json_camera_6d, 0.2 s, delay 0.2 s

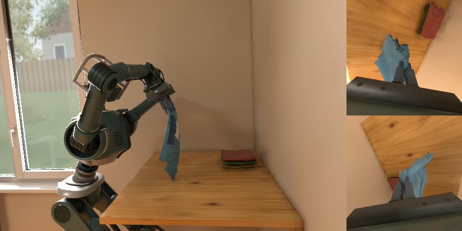R -20 -20 1186, 48 87 12, -86 45 22, 6. L -4 -30 1323, 48 88 -4, 87 -48 -14, 7. Base. Camera 451, -6 -99 -11
{"right": {"position": [-0.020, -0.020, 1.186], "rotation": [-0.140, 0.207, -0.968, -0.863, 0.453, 0.222], "gripper": 0.006}, "left": {"position": [-0.004, -0.030, 1.323], "rotation": [0.148, -0.030, 0.989, 0.867, -0.477, -0.144], "gripper": 0.007}, "base": [0.000, 0.000, 0.000]}

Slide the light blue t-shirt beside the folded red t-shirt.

{"right": {"position": [-0.084, -0.018, 1.197], "rotation": [-0.144, 0.210, -0.967, -0.921, 0.330, 0.209], "gripper": 0.006}, "left": {"position": [-0.067, -0.026, 1.332], "rotation": [0.143, -0.029, 0.989, 0.925, -0.351, -0.144], "gripper": 0.005}, "base": [0.000, 0.000, 0.000]}
